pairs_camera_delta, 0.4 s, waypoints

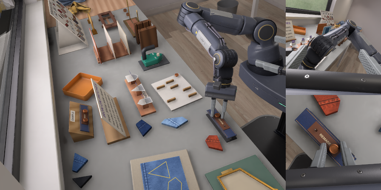R 296 76 1035, -3 94 34, -92 -15 35, 28. L 408 -142 842, -68 -36 64, 65 -70 29, 110. Camera 826, -13 -74 -66

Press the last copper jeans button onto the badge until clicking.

R: position x=-4 y=-15 z=-10 grip=-1 | L: position x=+0 y=+0 z=+0
